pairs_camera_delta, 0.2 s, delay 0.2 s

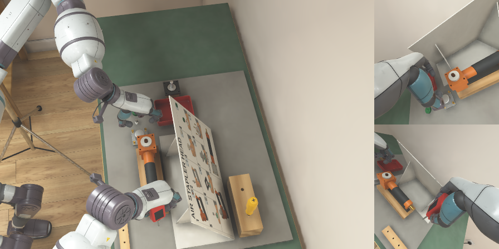R -88 231 1244, -2 49 87, 87 -43 26, 35, tips 22 29 153, 30 84 154, 6 85 154. L -155 -6 1500, 2 50 87, -98 17 -7, 33, tips 24 -21 139, 24 -94 141, 8 -54 93. Base. Camera 1465, 2 -50 -87

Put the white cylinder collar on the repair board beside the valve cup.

R: position x=+0 y=-1 z=-1 rotation rx=+0.0 ry=+0.1 rz=+0.0 grip=-15 thumb thumb_x=+4 thumb_y=+37 thumb_z=-13 index index_x=-1 index_y=-25 index_z=-8 middle middle_x=+1 middle_y=-14 middle_z=-5 | L: position x=+15 y=+45 z=-29 rotation rx=+0.1 ry=+0.6 rz=-0.4 grip=-5 thumb thumb_x=+1 thumb_y=-4 thumb_z=-6 index index_x=+1 index_y=+3 index_z=-6 middle middle_x=+0 middle_y=+0 middle_z=-1 | base forward=+0 left=+0 turn_left=+0.0
